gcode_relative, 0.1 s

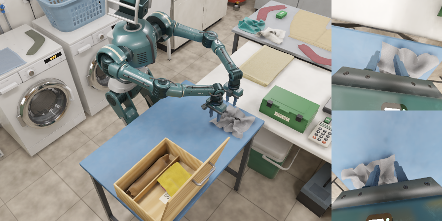R 572 8 853, 1 1 -100, -99 17 -1, 40. L 592 173 851, 0 -1 -100, 99 -16 0, 40. Base. Camera 1032 -1057 2084, -42 56 -72, 82 58 -4

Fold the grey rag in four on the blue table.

T1 G91 G1 X0.7 Y-0.5 Z-6.1 A0.0 B0.0 C-0.6 S39.7
T2 G91 G1 X-0.4 Y2.0 Z-6.1 A0.0 B0.0 C-0.5 S40.2
